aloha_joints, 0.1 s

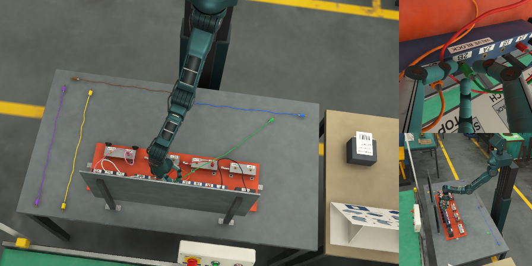R joints 14 38 64 -5 -103 -75, 603 -61 101, 30 49 -82, 41 71 57, 26, tips 0 -22 152, 18 10 153, -18 11 153. Torso joints 775. Base. Camera 1131 0 1927, -39 1 -92, -11 99 6
[0.250, 0.657, 1.122, -0.090, -1.795, -1.306, 0.18, 0.000, -0.022, 0.152, 0.018, 0.010, 0.153, -0.018, 0.011, 0.153, 0.775, 0.000, 0.000, 0.000]

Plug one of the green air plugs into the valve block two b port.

[0.176, 0.711, 1.046, -0.230, -1.836, -1.267, 0.20, 0.000, -0.028, 0.154, 0.018, 0.010, 0.153, -0.018, 0.010, 0.153, 0.775, 0.000, 0.000, 0.000]
